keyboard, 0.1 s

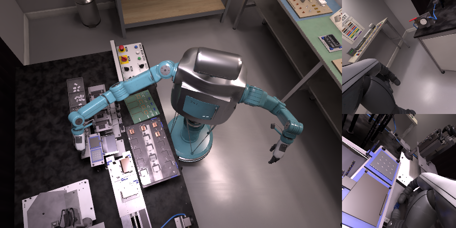R -436 1329 417, -8 100 2, 6 2 -100, 6, tips 18 31 107, 18 61 108, 6 43 65. L 643 1222 359, 0 100 0, 31 0 95, 39, tips 15 -10 124, 15 -84 125, 6 -44 74. Base. Camera 1634, 5 89 44, 100 -6 0

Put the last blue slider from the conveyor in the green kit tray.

R> r1 x6
